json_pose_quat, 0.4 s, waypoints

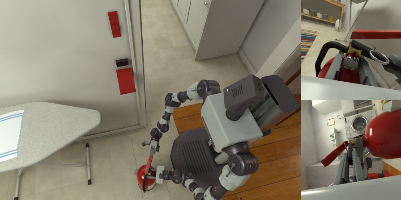R 469 7 494, 43 89 14, 9 11 -99, 11. L 522 62 467, 93 -35 -10, -34 -94 3, 37. Camera 527 305 1863, -11 -49 -86, -97 23 0
{"right": {"position": [0.469, 0.007, 0.494], "rotation": [0.732, -0.642, 0.137, -0.183], "gripper": 0.011}, "left": {"position": [0.522, 0.062, 0.467], "rotation": [0.127, 0.732, -0.121, 0.658], "gripper": 0.037}}

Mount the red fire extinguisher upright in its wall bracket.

{"right": {"position": [0.470, 0.008, 0.542], "rotation": [0.741, -0.631, 0.122, -0.196], "gripper": 0.000}, "left": {"position": [0.524, 0.061, 0.513], "rotation": [0.127, 0.718, -0.127, 0.673], "gripper": 0.000}}
